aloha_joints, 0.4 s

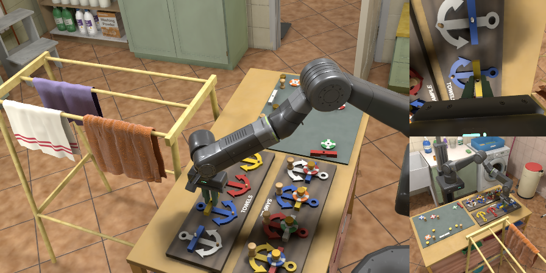R joints -32 68 45 0 67 -59, 686 309 67, 0 0 -100, 100 1 0, 15. Torso joints 537. Base. Camera 199 1127 1109, 39 -67 -64, -90 -41 -12
[-0.553, 1.183, 0.782, -0.004, 1.175, -1.028, 0.14, 0.537, 0.000, 0.000, 0.000]

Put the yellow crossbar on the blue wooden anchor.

[-0.553, 1.195, 0.783, -0.003, 1.161, -1.028, 0.08, 0.537, 0.000, 0.000, 0.000]
